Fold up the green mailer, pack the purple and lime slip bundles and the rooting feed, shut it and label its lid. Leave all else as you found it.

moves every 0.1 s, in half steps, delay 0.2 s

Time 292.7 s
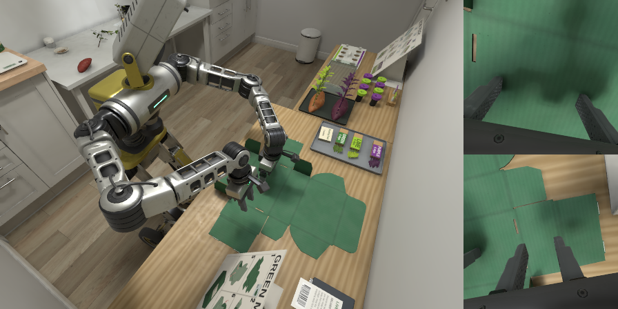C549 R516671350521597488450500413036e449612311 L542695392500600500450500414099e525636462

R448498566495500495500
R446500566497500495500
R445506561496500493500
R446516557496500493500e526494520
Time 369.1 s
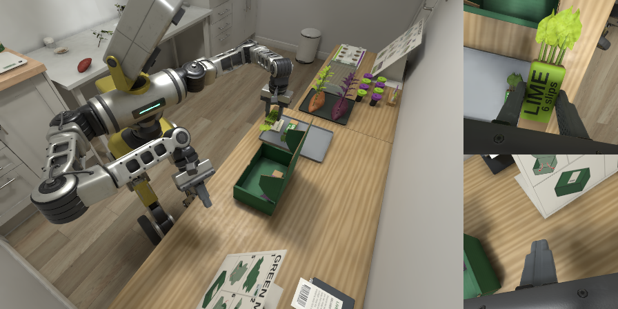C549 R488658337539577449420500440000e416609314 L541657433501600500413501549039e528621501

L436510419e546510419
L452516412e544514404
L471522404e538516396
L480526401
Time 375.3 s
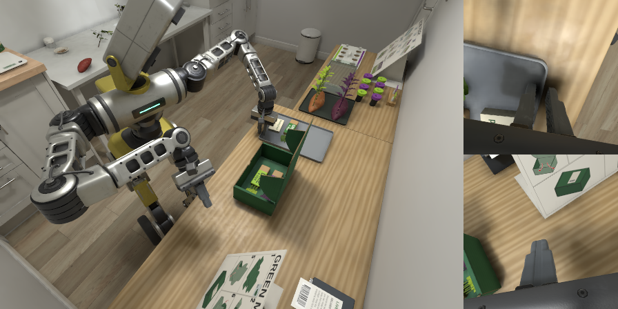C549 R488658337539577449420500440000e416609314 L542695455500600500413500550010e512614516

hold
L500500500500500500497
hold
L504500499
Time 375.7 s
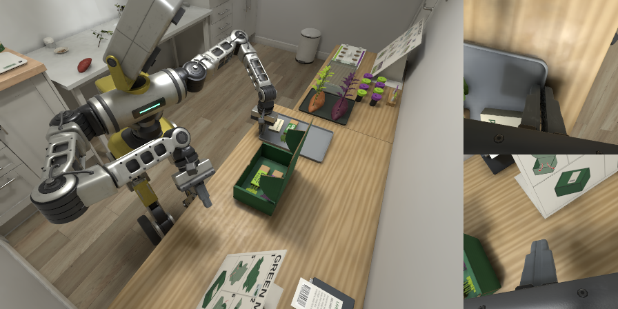C549 R488658337539577449420500440000e416609314 L542695455500600500413500550002e512614516

L518500495
L536500490
L559500482500500500505
L577500476
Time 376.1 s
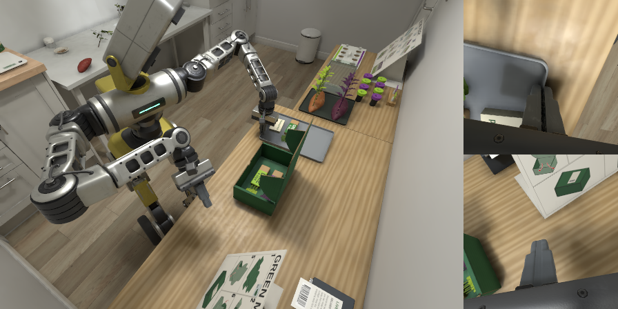C549 R488658337539576449420500440000e416609314 L545695455500600500413500550002e514615514

L586500475
L588500475501500498500
L588500475
L586500475
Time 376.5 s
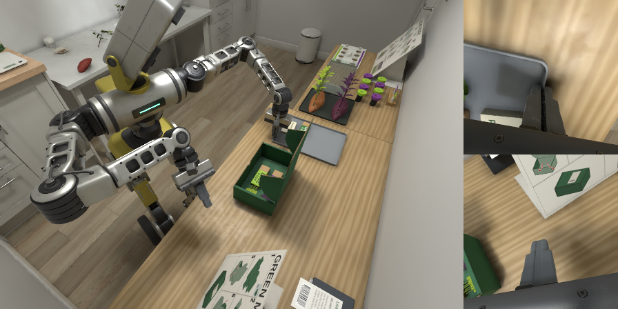C549 R488658337539576449420500440000e416609314 L562695450499600500413499550002e524621506

L586500475
L588500475
L588498475
L584498476
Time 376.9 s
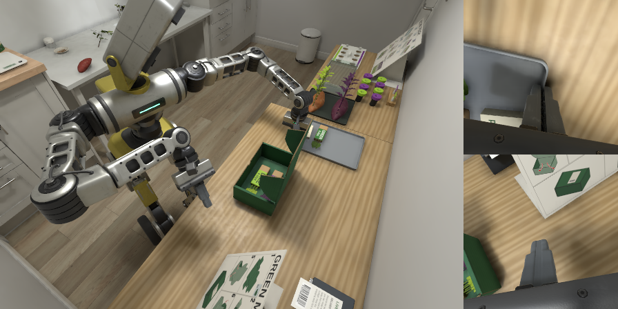C549 R488658337539576449420500440000e416609314 L581695444499600500413499550002e533627493

L566498481
L545498488
L524498494
hold
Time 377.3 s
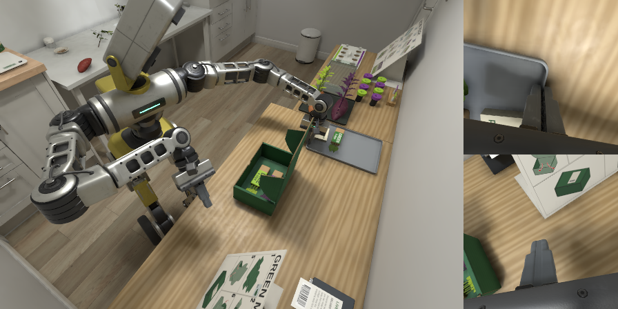C549 R488658337539577449420500440000e416609314 L598695439499600500413499550002e538631479

hold
hold
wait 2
L500500500502500499523
hold
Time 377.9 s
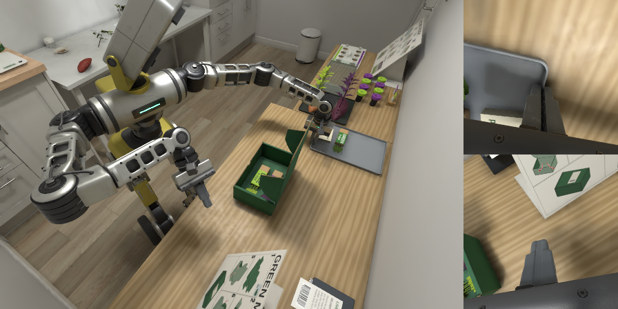C549 R488658337539577449420500440000e416609314 L599695439500600499413500550002e539631478

L500500500500500500500
hold
L502482501498494499540
L502452501498484499540
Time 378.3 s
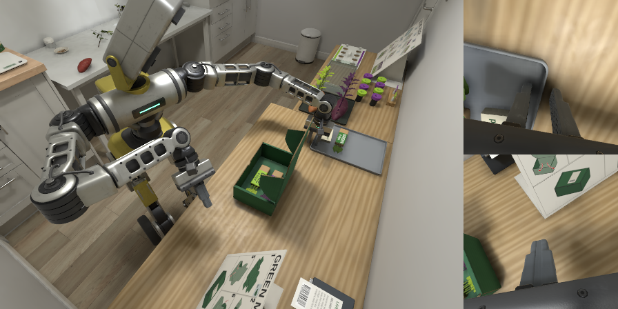C549 R488658337539577449420500440000e416609314 L599695439500600500413500550025e539631478

L503442503494470498540
L507454506490454497540e494482521
L514472510488444497514e495486519
L519482514488442497500e496490515
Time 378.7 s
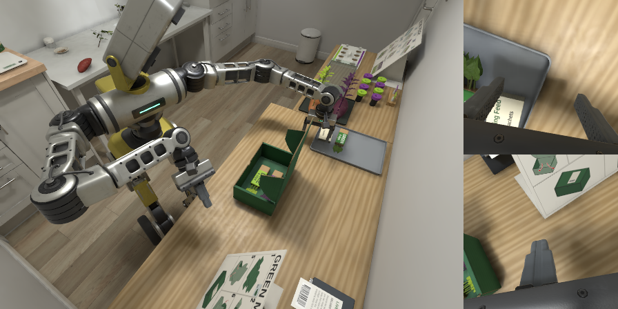C549 R488658337539577449420500440000e416609314 L600684440502600495404503529105e538627482

L522490517488442497500
L526496518489442495500
L526502520488442497500
L526502518487442496500
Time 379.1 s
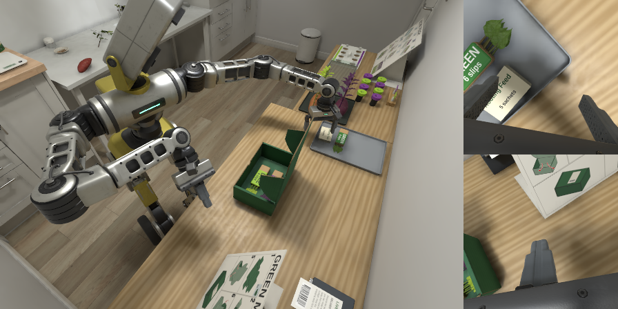C549 R488658337539577449420500440000e416609314 L604682443509599489402507484109e537626485

L526502520489442495500
L527500520489442495500
L528500518487442496500
L526502518488442497500
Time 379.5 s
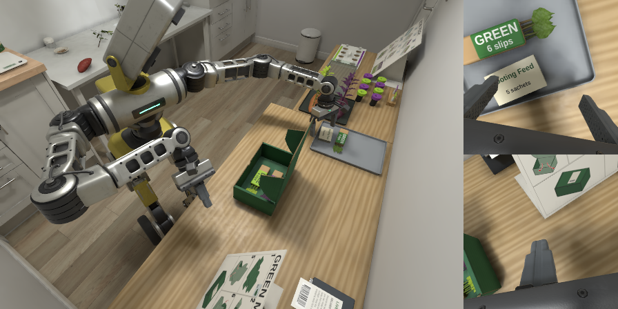C549 R488658337539577449420500440000e416609314 L611682448519597486422506438109e536626487

L526502520488442497500
L526500520488442497500
L520500516491456495500
L509502505497480497500
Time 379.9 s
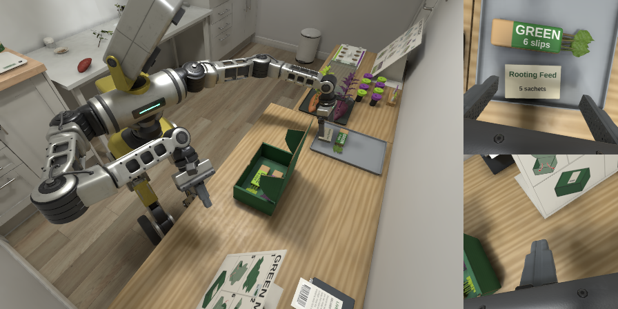C549 R488658337539577449420500440000e416609314 L617682452527595487456500410109e535627488

hold
hold
hold
L498520499500502500500
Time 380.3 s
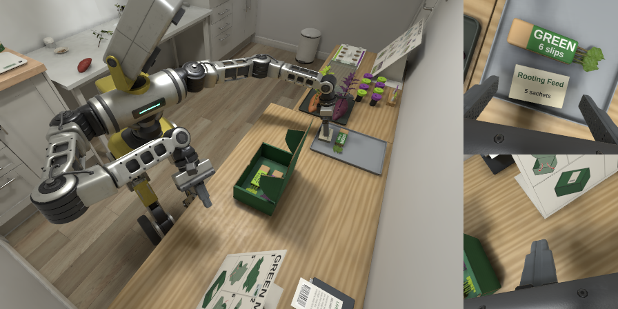C549 R488658337539577449420500440000e416609314 L617683453529595488460500408109e535627488

L498542499
L500552500500502500500
L501548498
L499530498
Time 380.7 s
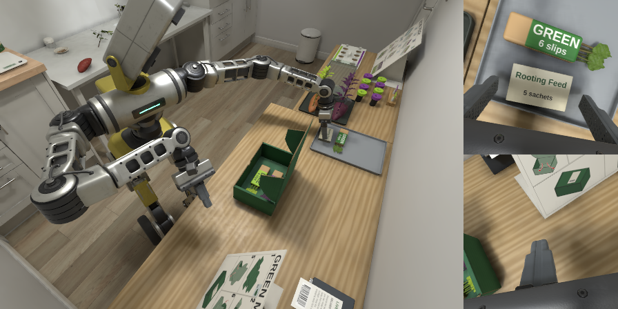C549 R488658337539577449420500440000e416609314 L617690453528595488459500409109e535629487

hold
hold
hold
L500500500500500500475
hold
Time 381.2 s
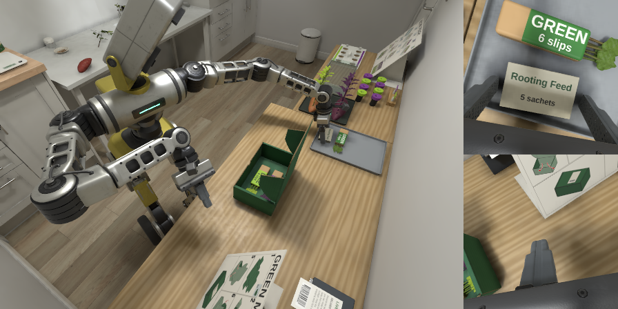C549 R488658337539577449420500440000e416609314 L617694452528595488459500409109e536630487

hold
hold
L500480500
L500446500500500500495
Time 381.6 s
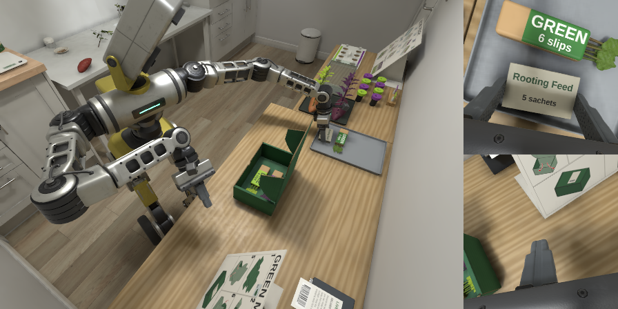C549 R488658337539577449420500440000e416609314 L617694452528595488459500409088e536630487

L502420501
L500414500
L500434500e501480502
L499470502e502486501
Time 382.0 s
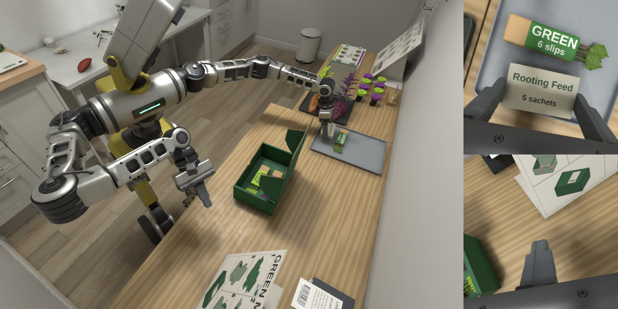C549 R488658337539577449420500440000e416609314 L617679452528595487459500409088e535626488

hold
L500502500
hold
L480488498
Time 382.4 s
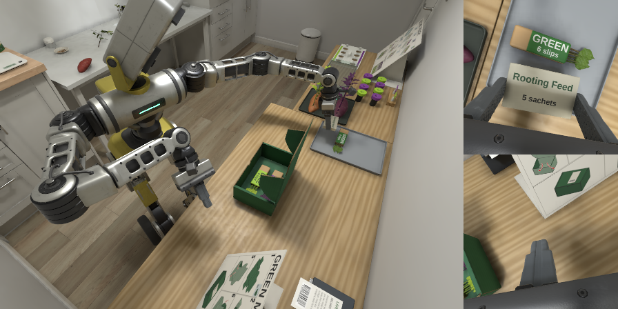C549 R488658337539577449420500440000e416609314 L617675453528595488459500409088e535625488

L439468495500502500500
L410452495
L403448497499502502500
L404450495
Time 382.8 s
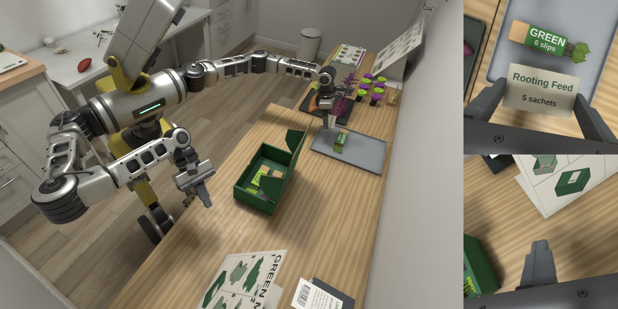C549 R489658337539577449420500440000e416609314 L608670452529595488458501409088e530622498

L402450493499502502500
L402456487499504502500
L402470472
L402484457499502502500
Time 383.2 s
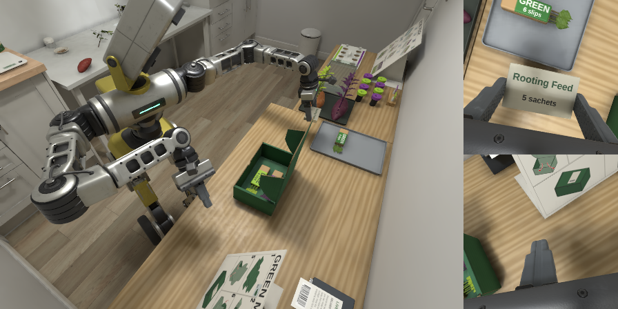C549 R488658337539577449420500440000e416609314 L587659451529595487457501410088e520619509

L405494448499502502500
L406500442499502502500
L407500440499502502500
L406500442499504502500
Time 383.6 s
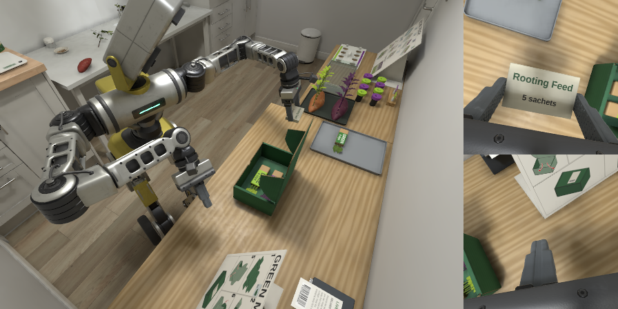C549 R488658337539577449420500440000e416609314 L566656441528595487456501410088e518618511

L406500442
L409502439
L415504434499502502500
L426512425499504502500e562512414
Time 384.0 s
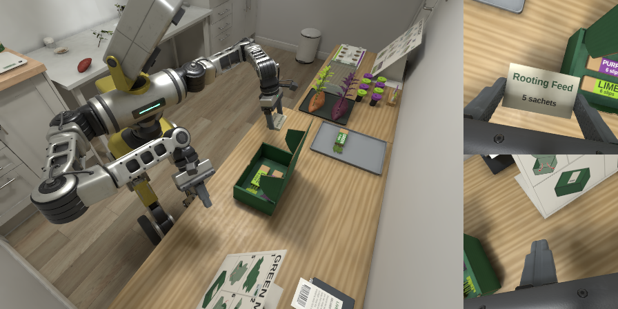C549 R488658337539577449420500440000e416609314 L545656428528595486454500411088e525620504

L440520412e564512391
L452524405500502500500e557514381
L459524403500502500500e544514375
L483526406
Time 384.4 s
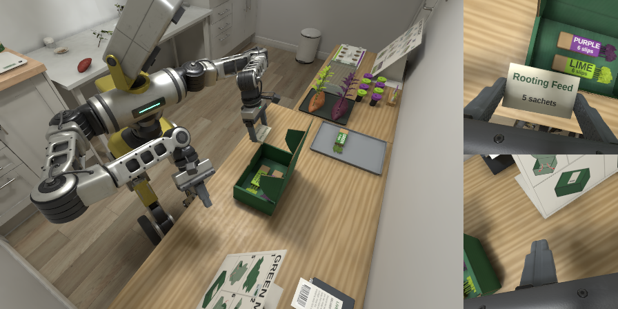C549 R488658337539577449420500440000e417609314 L530659410527595486453500412088e538623482

L524528415
L553538432
L564554450498502499500
L552572469
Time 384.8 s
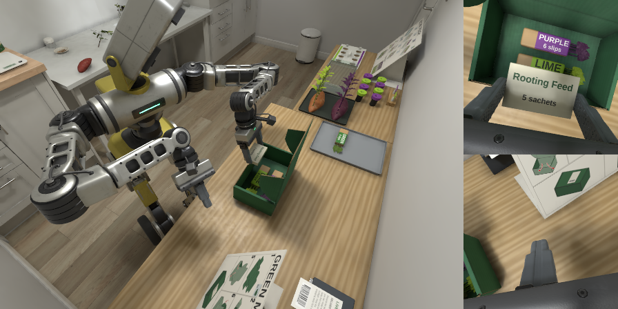C549 R488658337539576449420500440000e416609314 L531665391527595486452500412088e542627464

L530588488
L511584497
L504564501
L504538501
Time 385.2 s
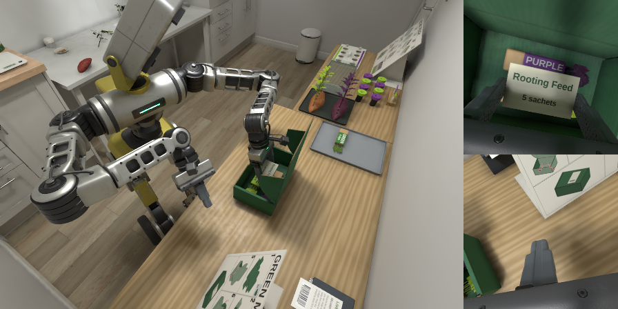C549 R488658337539577449420500440000e416609314 L539682385527595485452500412088e541634463

L504516501
L499504502500500500515
L499500502
hold
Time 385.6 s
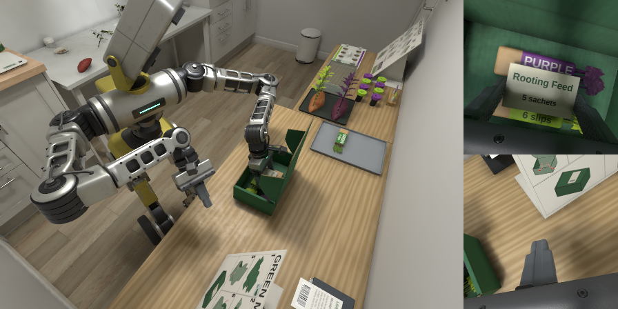C549 R488658337539577449420500440000e416609314 L540689385527595485452500412096e541636463

hold
hold
hold
L500454500
L496408501e507460498
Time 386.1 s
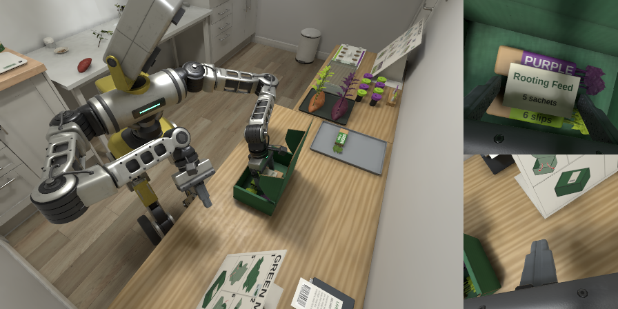C549 R488658337539577449420500440000e416609314 L540688385527595485452500412103e541636464

L478400512
L460414524
L455428533504508495500
L462438537510516486460
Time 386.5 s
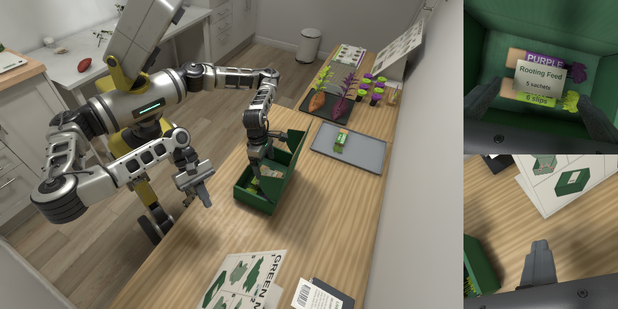C549 R488658337539577449420500440000e416609314 L534667388528595485451500413103e542628464

L492432529515528477460
Re500502500 L525420515519540470470e501450496
L545412504522544465500e498432499
L553406496523544463500e493424502
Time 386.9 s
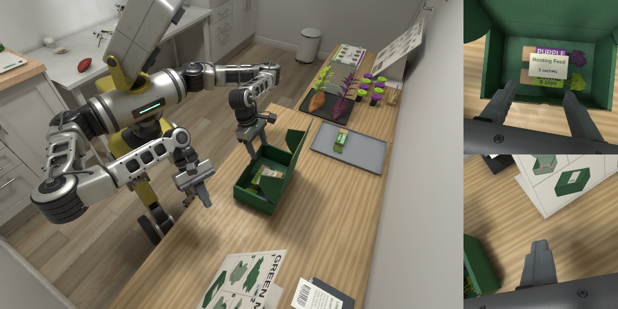C549 R488658337539577449420500440000e416609314 L535651394542590487433521428058e542620464

L551404490522544465500e489426503
L548400485522544465500e486432504
L543398481521544464500e487448501
L540396476521544462500e490462497
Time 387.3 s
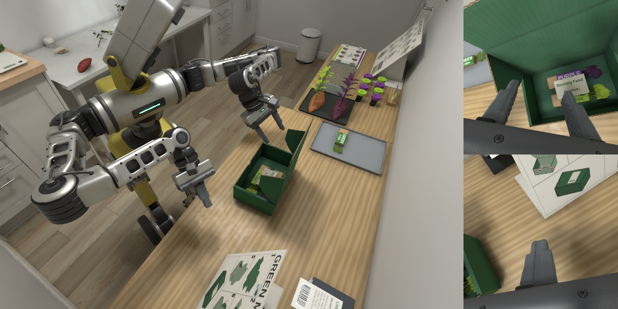C549 R488658337539577449420500440000e416610314 L546629391560578484424551459058e540604465

L535396471523546463500e490466493
L533400464522546465500e490468493
L540418453521544464500
L551446444521544464500
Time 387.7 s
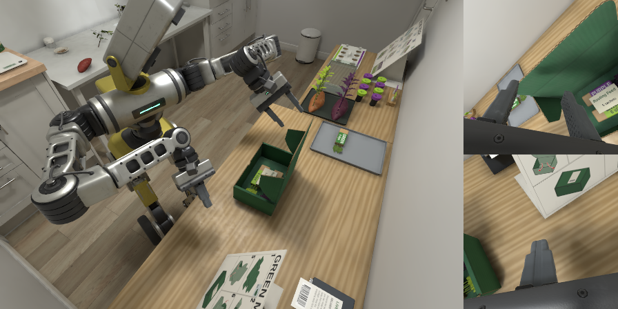C549 R488658337539577449420500440000e416610314 L552609385571566475431572491058e538596463

L547490443520542466500
L536524448517538469500
L532542461510524480500
L527546477
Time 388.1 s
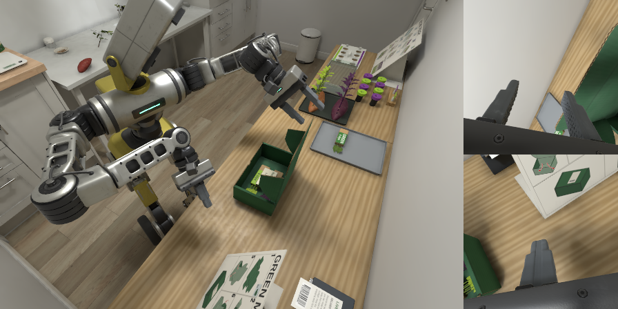C549 R488658337539577449420500440000e416610314 L562605373576552460453585521058e538597462

L518530488
hold
hold
hold
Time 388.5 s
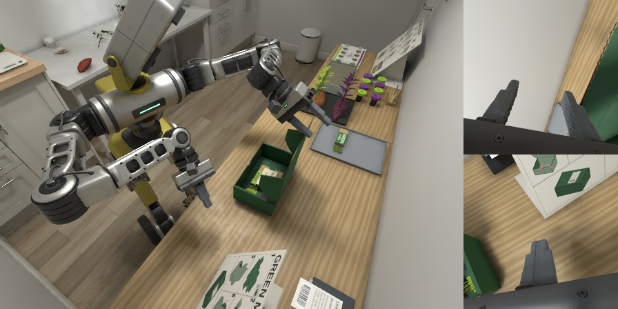C549 R488658337539577449420500440000e416610314 L566611370576550458456587524058e539600462

L497512503
L493522504
L483522508
L476514512
L473516515
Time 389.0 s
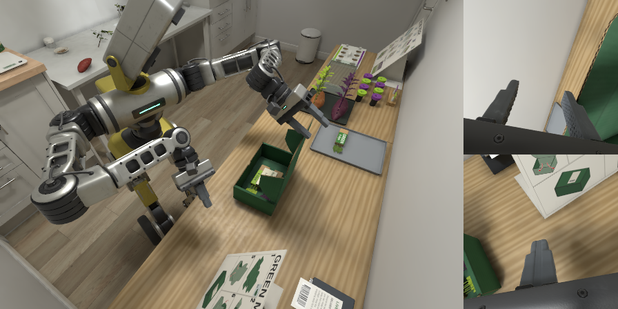C549 R488658337539577449420500440000e416610314 L564614371576549458457587524057e540602463

L473522515
L473526515
L470532517
L470540517
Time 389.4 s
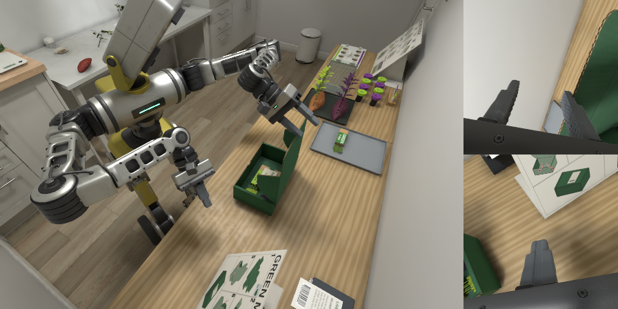C549 R488658337539576449420500440000e416610314 L558614375577548458458588523056e540602465

L473550515
L475562514504500507500
L480562511505500512500
L488558507511500520500
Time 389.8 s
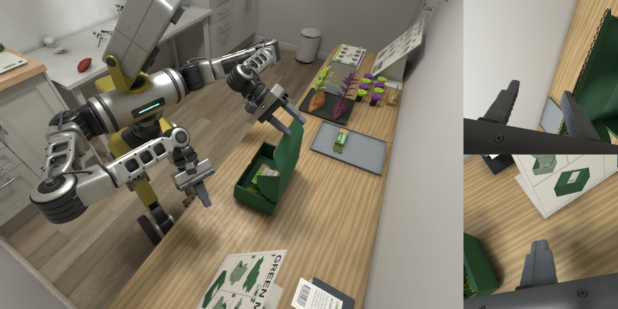C549 R488658337539577449420500440000e416610314 L551622379576550458456586524057e540604466

L498558501517500530500
L505574497526500541500
L505570495527500545500
L496548501525500544500e502498486
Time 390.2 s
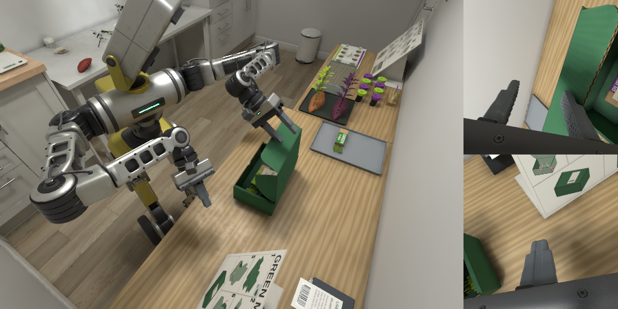C549 R488658337539576449420500440000e416610314 L549631380566565463443576531058e541606465

L491534504522500540500
L490530506521500537500
L490532506521500537500
L490532507523500538500
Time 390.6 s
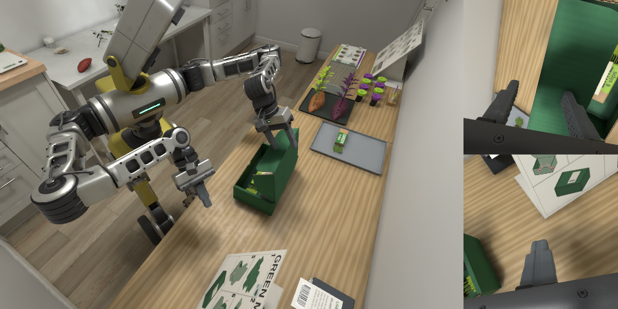C549 R488658337539576449420500440000e416610314 L548640380542588477423548542058e541606461

L485534508522500540500
L485536508522500540500
L483534510521500537497
L475538514515500527500
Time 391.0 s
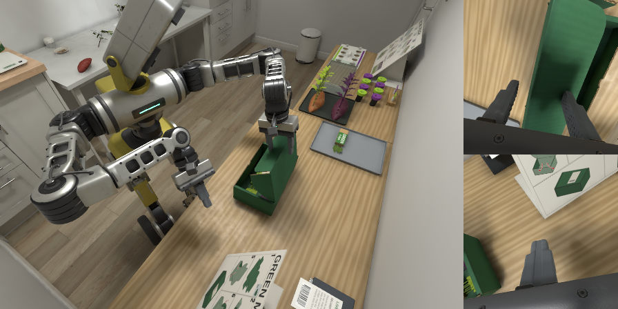C549 R488658337539576449420500440000e416610314 L545647382510599494413512548058e541608456

L470542517506500510491
L472546517492500483500e502510538
L477546514480500461493
L480544513472500451500
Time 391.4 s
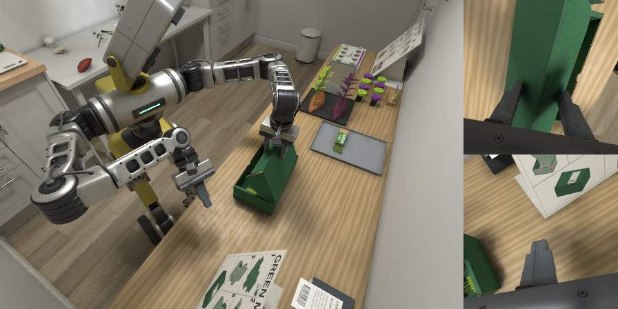C549 R488658337539576449420500440000e416610314 L540654385501600499412501548048e542611458

L482544512471500450500
L483542510475500456500
L483540508479500463500
L486536506483502470500
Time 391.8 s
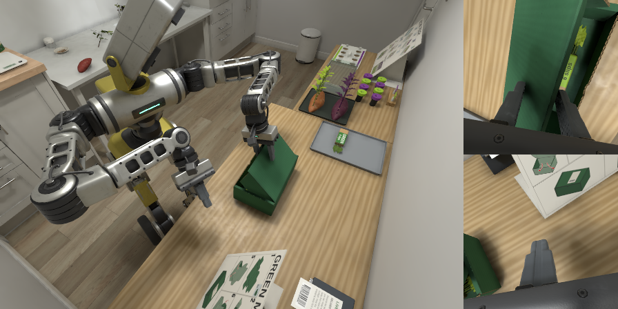C549 R488658337539577449420500440000e416610314 L535663388537591480420542544042e542614466

L490532506486502477500
L493520502491502487500
hold
hold
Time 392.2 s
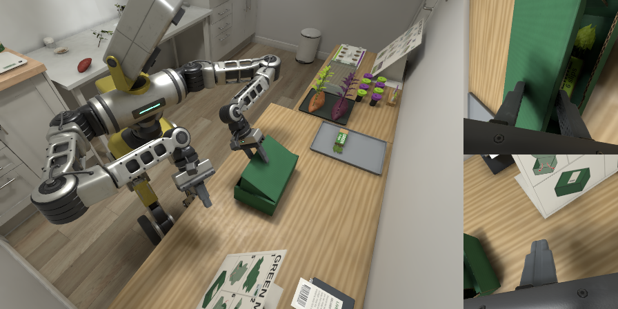C549 R488658337539577449420500440000e416610314 L533670389555578470432563538042e542619465

L498500499501500502500
hold
hold
L499498502512500518500
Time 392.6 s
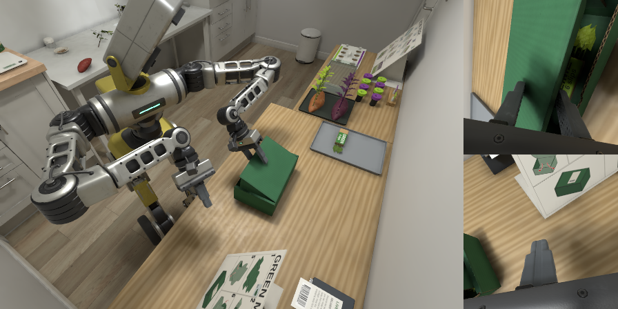C549 R488658337539577449420500440000e416610314 L533670389555578469432563537042e542619465

L495496503521500535500
L488502505516500532500e498484501
L483512510509500519519
L480518513
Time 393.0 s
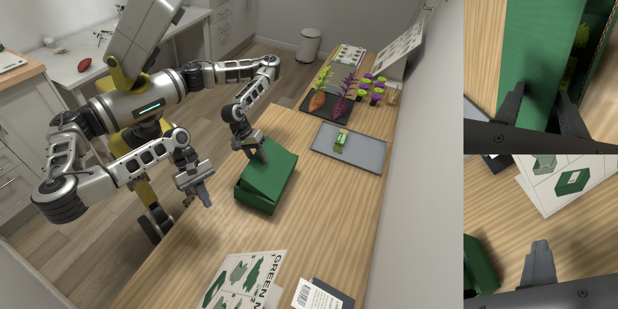C549 R488658337539576449420500440000e416610314 L532669389542588477423548542042e542616466

L480524513501500502529
L485528510501500498500
L492530506497500495500
L495532503496500493500
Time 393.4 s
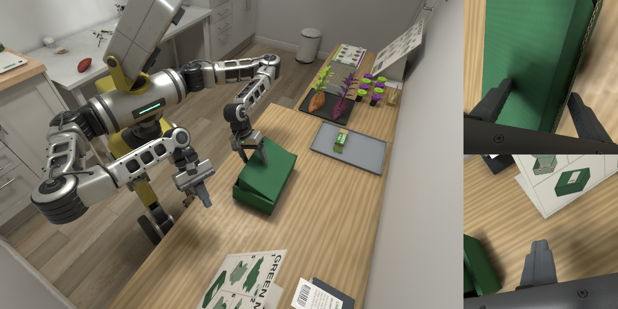C549 R488658337539577449420500440000e416610314 L528673391538590479421543543083e542617466

L498532501496500493500
L498526499497500495500
L500522500499500498500
L500512500
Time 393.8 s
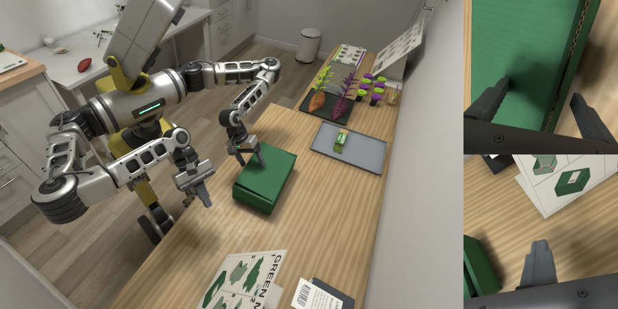C549 R488658337539577449420500440000e416610314 L527680392543587476424549542083e542621465

hold
hold
L485462508
L475424514
